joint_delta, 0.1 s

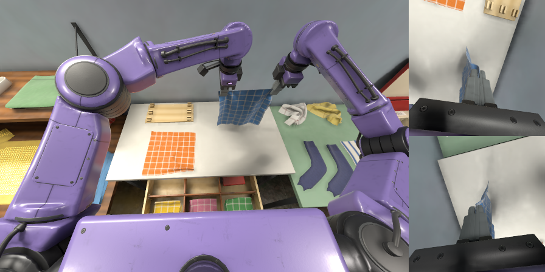R joints 81 55 121 95 -54 -130 -8, 561 -303 374, 21 1 -98, -98 -1 -21, 2. L joints 116 -6 73 59 -39 -98 2, 558 -93 374, 20 0 -98, 98 1 20, 2. Torso joints 791. Base. Camera 119 -2 750, 53 -2 -85, -3 -100 0

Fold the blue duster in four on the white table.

R499500501501499501499498 L500500500501499501500498
